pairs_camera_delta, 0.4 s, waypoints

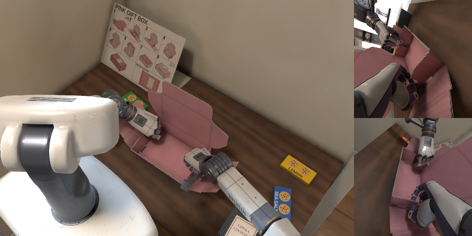R 62 185 1195, 7 55 83, -54 -68 50, 0, tips 16 37 106, 21 51 108, 6 44 65, -10 40 59, -21 40 53. L -87 56 1309, 30 25 92, -79 -48 39, 0, tips 18 -38 106, 19 -52 108, 7 -45 63, -10 -43 56, -22 -42 51. Base. Camera 1866, -1 -61 -79

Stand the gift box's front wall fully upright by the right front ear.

R: position x=+7 y=+2 z=+23 rotation rx=-3.7 ry=-2.0 rz=+2.1 grip=+1 thumb thumb_x=+2 thumb_y=+8 thumb_z=-4 index index_x=-1 index_y=-8 index_z=-5 middle middle_x=+0 middle_y=+1 middle_z=-2 ring ring_x=-1 ring_y=+1 ring_z=-1 little little_x=+0 little_y=+1 little_z=-1 | L: position x=+0 y=+1 z=+2 rotation rx=-0.2 ry=+0.0 rz=+0.0 grip=+1 thumb thumb_x=+1 thumb_y=-9 thumb_z=-4 index index_x=+2 index_y=+9 index_z=-5 middle middle_x=+0 middle_y=+0 middle_z=+0 ring ring_x=+0 ring_y=+0 ring_z=+0 little little_x=+0 little_y=+0 little_z=+0 | base forward=+0 left=+0 turn_left=+0.0
